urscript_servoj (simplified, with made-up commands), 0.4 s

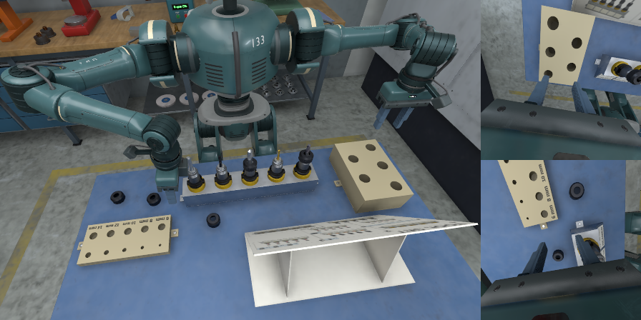R joints 105 50 -109 121 -88 86 -20, 383 -215 148, 0 -14 -99, -100 2 0, 56. L joints 101 91 -84 123 100 -105 29, 316 397 237, 0 0 -100, -8 -100 0, 46. Torso joints 425. Base. Camera 760 -64 690, -64 6 -77, 13 99 -3
right: servoj([1.8399, 0.8712, -1.9034, 2.1101, -1.5363, 1.5042, -0.3438])
right: rq_move(125)
left: servoj([1.7688, 1.5882, -1.4585, 2.1448, 1.7432, -1.8338, 0.5019])
left: rq_move(149)
set_torso([0.425])
set_base([0.000, 0.000, 0.0000])

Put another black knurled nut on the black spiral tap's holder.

right: servoj([1.7878, 1.2711, -1.9678, 2.2952, -1.7022, 1.4153, -1.1429])
left: servoj([1.7686, 1.5874, -1.4587, 2.1447, 1.7421, -1.8344, 0.5024])
